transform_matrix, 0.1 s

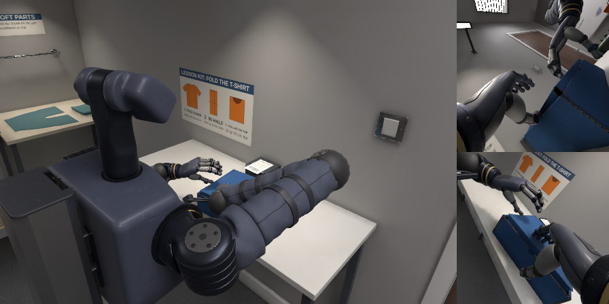R 435 74 907, 32 23 -92, 75 53 40, 82, tips 15 0 124, 21 96 125, 4 97 125, -13 94 122, -27 94 108. L 511 192 938, 64 -65 -42, -1 54 -84, 61, tips 9 -13 121, 21 -89 125, 4 -89 125, -13 -89 122, -27 -90 109. Base. Camera -213 -516 1549, 67 59 -44, 67 -75 1
right matrix: -0.578 0.749 0.325 0.435 0.816 0.531 0.228 0.074 -0.002 0.397 -0.918 0.907; gripper: 0.082; thumb: 0.015 0.000 0.124; index: 0.021 0.096 0.125; middle: 0.004 0.097 0.125; ring: -0.013 0.094 0.122; little: -0.027 0.094 0.108
left matrix: -0.771 -0.009 0.637 0.511 -0.541 0.537 -0.647 0.192 -0.337 -0.843 -0.419 0.938; gripper: 0.061; thumb: 0.009 -0.013 0.121; index: 0.021 -0.089 0.125; middle: 0.004 -0.089 0.125; ring: -0.013 -0.089 0.122; little: -0.027 -0.090 0.109
base: 0.000 0.000 0.000

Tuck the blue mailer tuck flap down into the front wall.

right matrix: -0.578 0.750 0.321 0.436 0.816 0.532 0.226 0.075 -0.001 0.392 -0.920 0.905; gripper: 0.078; index: 0.021 0.093 0.126; middle: 0.004 0.093 0.125; little: -0.028 0.095 0.106
left matrix: -0.775 -0.020 0.631 0.512 -0.544 0.530 -0.651 0.191 -0.322 -0.848 -0.422 0.929; gripper: 0.080; thumb: 0.017 0.007 0.121; index: 0.021 -0.088 0.125; middle: 0.004 -0.088 0.125; little: -0.028 -0.091 0.108
